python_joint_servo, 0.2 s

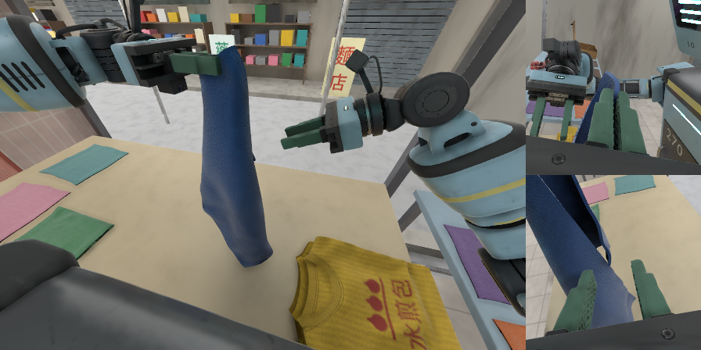R joints 85 20 -43 101 95 -69 -19, 466 51 1221, 1 91 -42, 100 -1 0, 36. L joints 148 62 -119 105 18 61 -87, 400 157 1352, -18 -98 1, -98 18 0, 3. Torso joints 475. Base. Head 15 42. Camera 147 22 1402, 72 19 -67, 26 -97 0
right.servo_j([1.492, 0.345, -0.753, 1.767, 1.662, -1.204, -0.325])
right.gripper.move(0.036)
left.servo_j([2.586, 1.082, -2.071, 1.838, 0.321, 1.064, -1.512])
left.gripper.move(0.003)
torso.move(0.475)
base.move(0.000, 0.000, 0.000)
head.move(0.262, 0.732)

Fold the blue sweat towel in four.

right.servo_j([1.469, 0.295, -0.797, 1.753, 1.599, -1.161, -0.320])
left.servo_j([2.586, 1.081, -2.071, 1.838, 0.322, 1.064, -1.512])
left.gripper.move(0.005)
head.move(0.263, 0.730)
